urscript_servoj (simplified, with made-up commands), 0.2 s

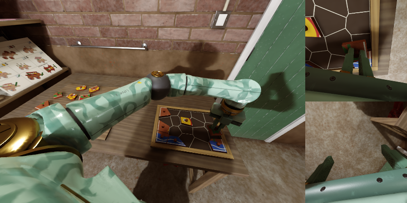R joints 103 78 -75 122 -128 130 -157, 402 -364 1000, 1 1 -100, 42 91 1, 110. L joints 98 -1 -91 59 121 -105 -80, 573 -25 876, -1 0 -100, 13 -99 0, 12. Torso joints 247. Base. Head 37 42. Camera 173 50 1288, 59 45 -67, 60 -80 0
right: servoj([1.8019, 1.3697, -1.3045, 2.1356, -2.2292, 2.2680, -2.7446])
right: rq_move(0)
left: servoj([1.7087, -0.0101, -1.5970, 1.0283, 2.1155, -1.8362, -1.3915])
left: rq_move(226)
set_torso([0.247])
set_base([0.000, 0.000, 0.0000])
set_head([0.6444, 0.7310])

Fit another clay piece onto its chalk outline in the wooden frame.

right: servoj([1.8016, 1.3699, -1.3039, 2.1359, -2.2277, 2.2672, -2.7439])
left: servoj([1.6760, -0.0607, -1.5829, 0.9416, 2.0645, -1.8172, -1.5051])
left: rq_move(254)
set_base([0.000, 0.000, 0.0001])
